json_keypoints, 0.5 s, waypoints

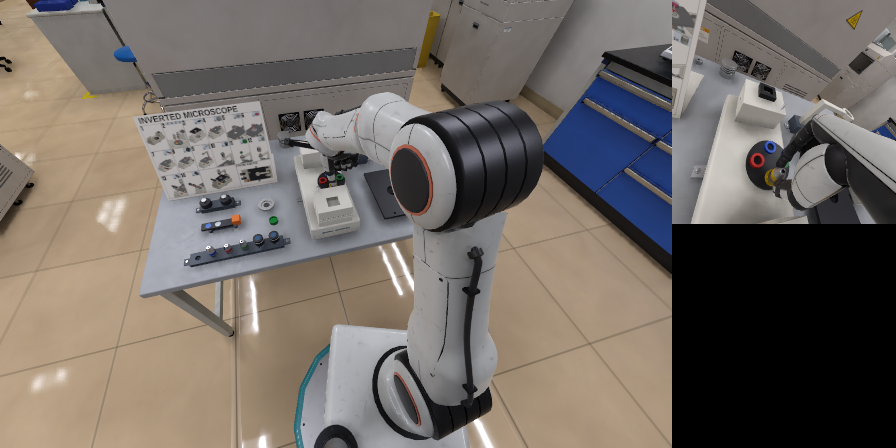R 662 225 835, -1 0 -100, 98 -18 -2, 7, tips 16 46 177, 26 85 178, 9 63 99, -14 59 88, -31 58 80. Base. Camera 15 164 1434, 59 5 -80, 9 -100 0
{"arm": {"points": [663.3, 224.7, 954.6, 648.5, 227.7, 834.8, 674.6, 222.8, 834.4], "thumb": [16.4, 46.2, 176.8], "index": [26.4, 84.6, 178.1], "middle": [9.5, 63.4, 98.6], "ring": [-13.8, 59.1, 88.4], "little": [-30.7, 57.7, 79.6]}, "base": [0.0, 0.0, 0.000]}

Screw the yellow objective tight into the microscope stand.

{"arm": {"points": [661.8, 226.7, 955.0, 644.8, 229.0, 835.1, 677.8, 222.8, 835.0], "thumb": [21.0, 41.1, 176.0], "index": [23.3, 89.1, 177.6], "middle": [9.5, 63.4, 97.2], "ring": [-13.8, 59.1, 88.7], "little": [-30.2, 57.7, 79.1]}}
